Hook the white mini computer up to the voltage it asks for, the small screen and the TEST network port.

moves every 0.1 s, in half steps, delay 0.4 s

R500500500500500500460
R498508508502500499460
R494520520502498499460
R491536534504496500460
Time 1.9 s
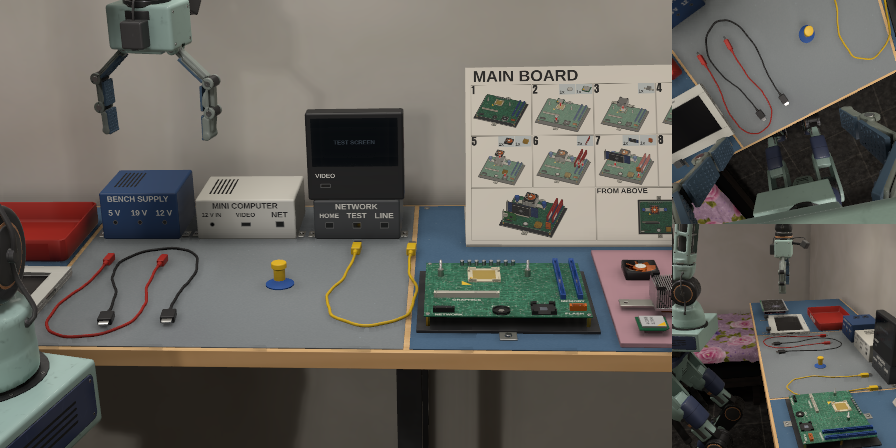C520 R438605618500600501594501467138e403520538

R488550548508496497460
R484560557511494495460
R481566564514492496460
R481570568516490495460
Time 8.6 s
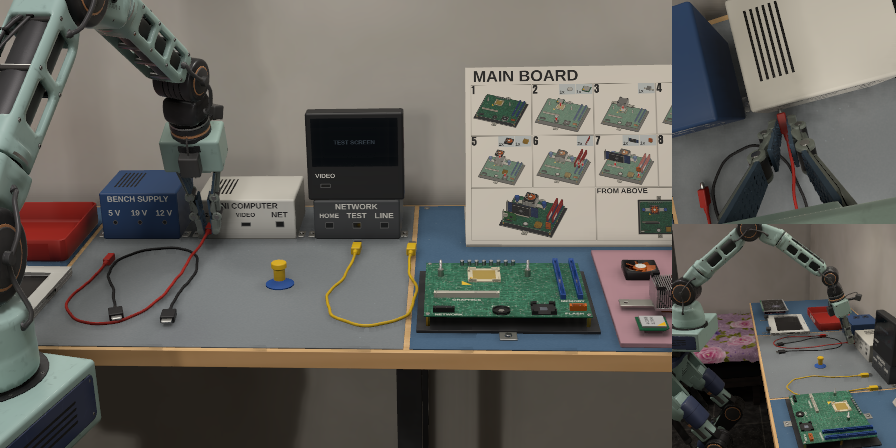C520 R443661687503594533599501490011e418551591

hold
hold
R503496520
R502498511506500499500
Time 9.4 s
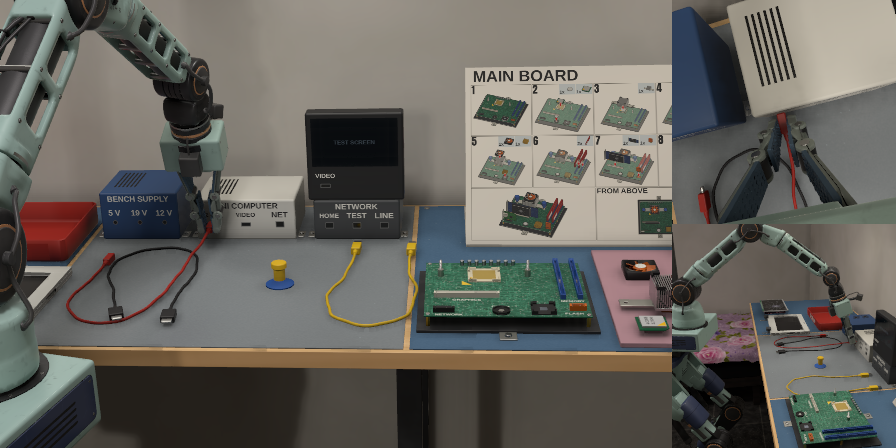C520 R443661688503594535600500490011e418551591

hold
hold
R501498497500500500513
hold
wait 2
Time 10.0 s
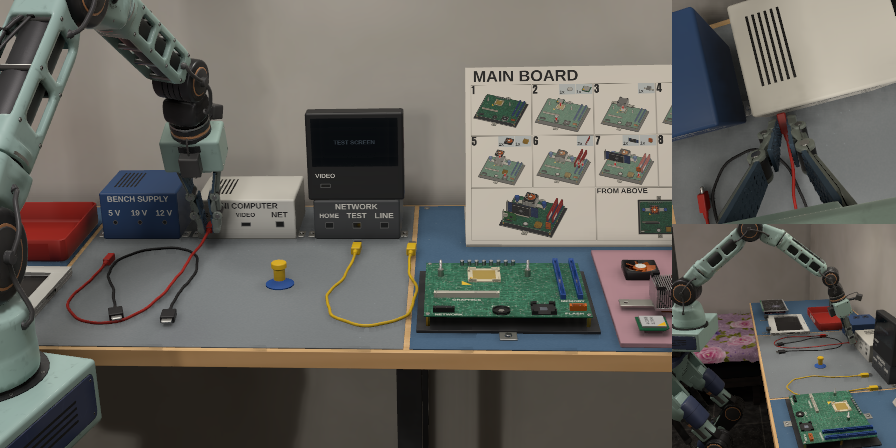C520 R443661688503594535600500490011e418551591

R498490497
R495474489
R480466479498500501495
R454472472497502499500
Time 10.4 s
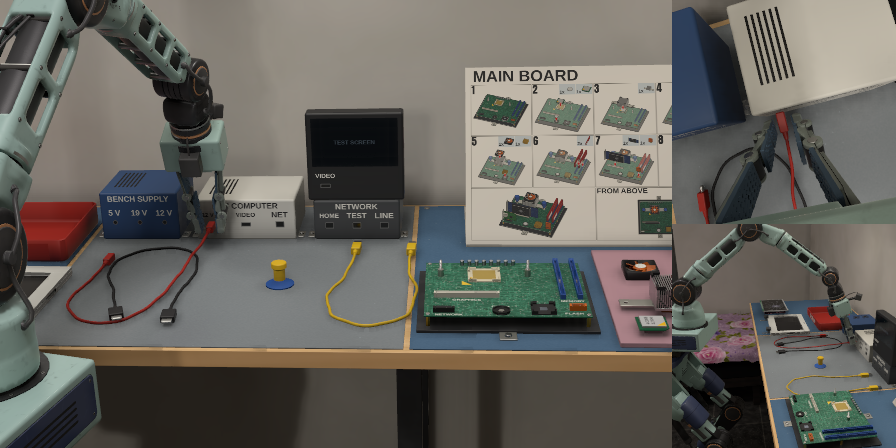C520 R443661687503594535600500490024e418551591

R430484468496504500500
R416498463493504500500
R409510460491504501500
R404514459489504502500
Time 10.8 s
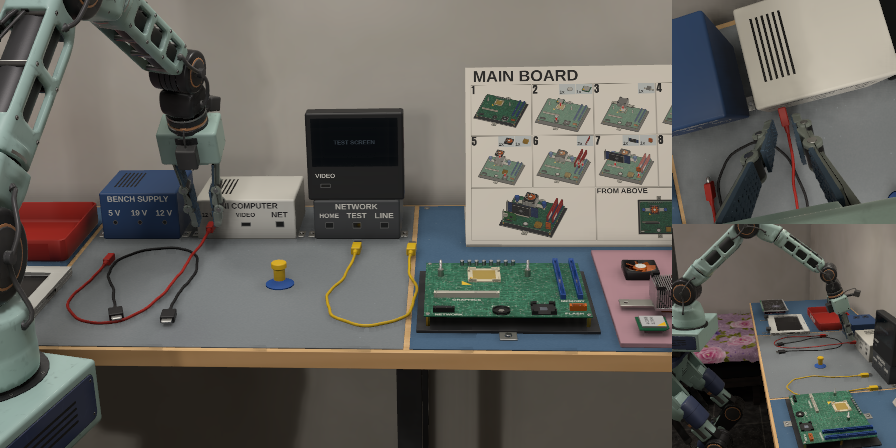C520 R440656684503594534600500490019e414545586

R413512463489504502500
R420510467491504501500
R436508474
R451508479
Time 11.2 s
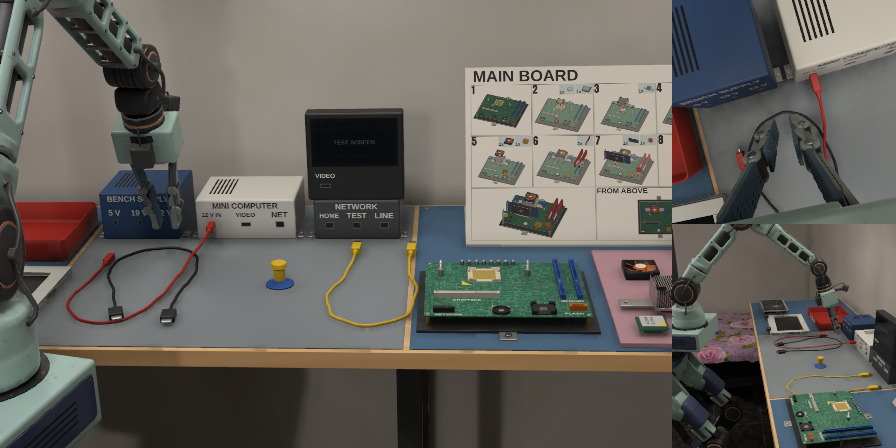C520 R421656676504595530599500487019e403540583

R471504488498500501500
hold
R498500501498500501500
hold
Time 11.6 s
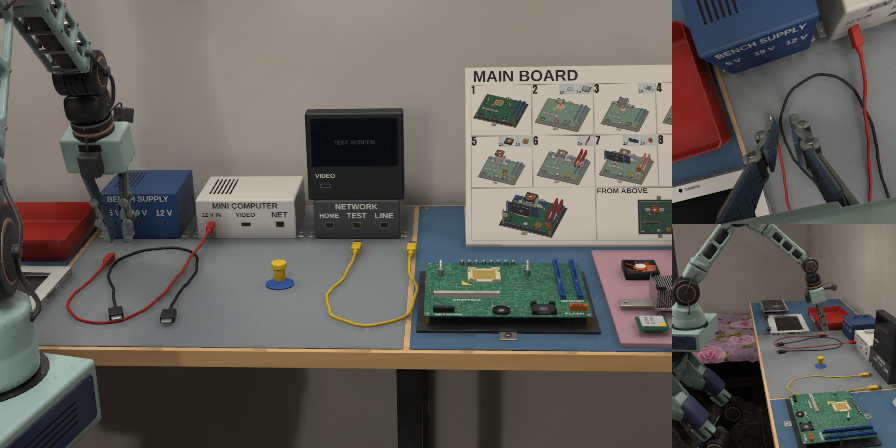C520 R405658669504597525599500485019e396538580

hold
R499510503
R499522506500502500500
R500528507
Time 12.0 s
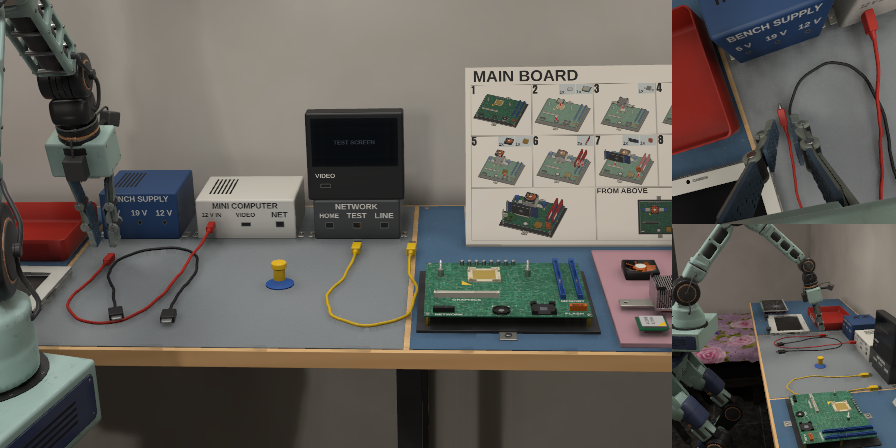C520 R403658668504597524599500485019e395538581

R500528504
R499522503
R500516500
R500508500
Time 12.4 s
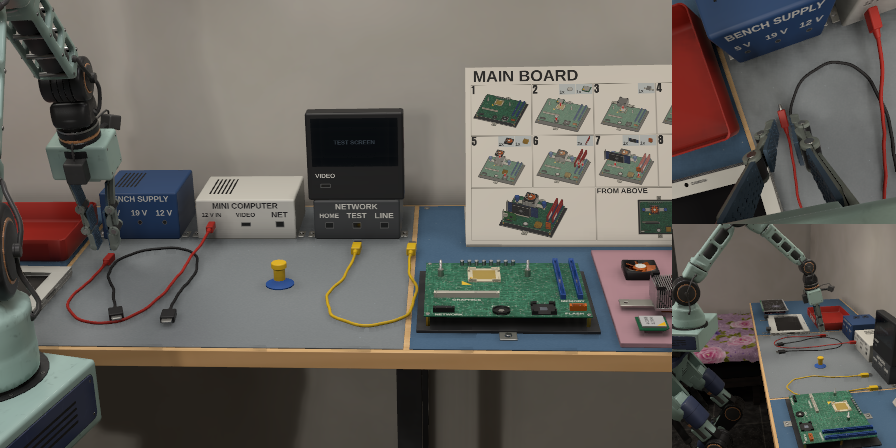C520 R402662669504597524599500484019e395540583

hold
hold
R500500500500500500481
hold
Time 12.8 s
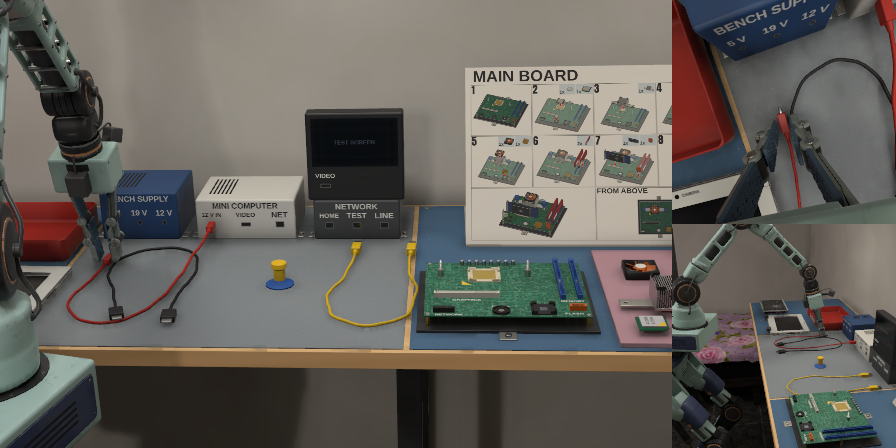C520 R403666669504597524599500484019e395542585

hold
hold
hold
hold
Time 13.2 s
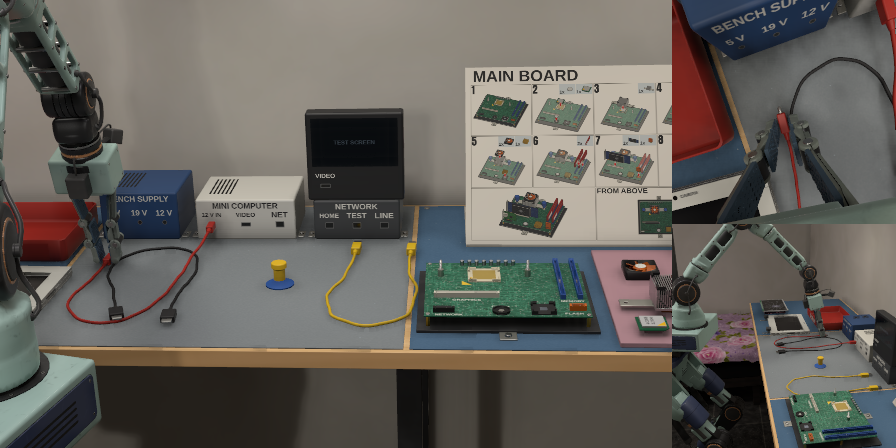C520 R402666669504597524599500484011e395542585

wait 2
R501484502
R508470505
R526470515500498500500
R546480528500496500500
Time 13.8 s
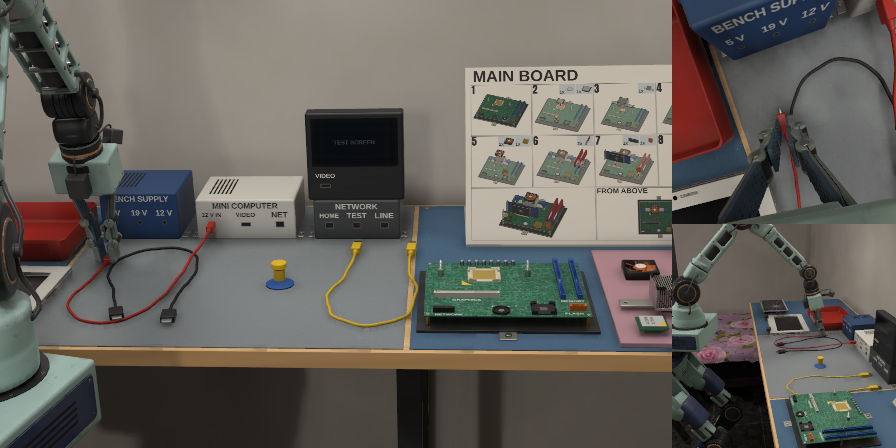C520 R403666669504597524599500484011e395542585

R561488537498494501500
R569492542500492500500
R560494543
R544496541502496499500
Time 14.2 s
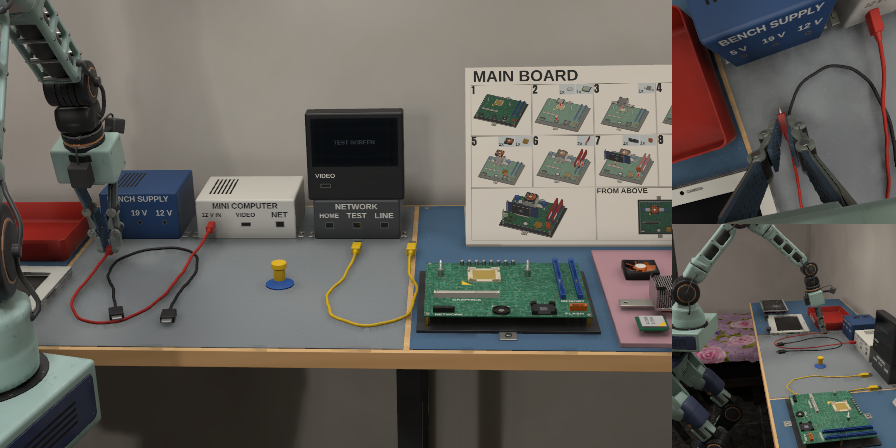C520 R406661672504597524599500485011e398542584

R526498533e508522521
R511498526e499518517
R502498515
R500500504
